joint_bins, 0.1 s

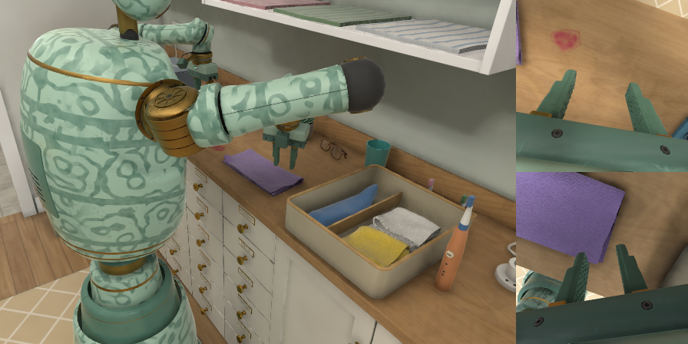R joints 120 39 -118 124 -112 72 30, 427 -132 93, 12 12 -99, 56 -83 -3, 34. L joints 96 66 -78 124 133 -117 101, 413 282 150, 1 -4 -100, -7 100 -4, 60. Torso joints 279. Base. Camera -200 -855 600, 52 70 -49, 81 -58 3

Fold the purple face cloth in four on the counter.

125 127 130 125 130 129 135 78 129 130 128 127 131 125 122 138 128 128 128 128
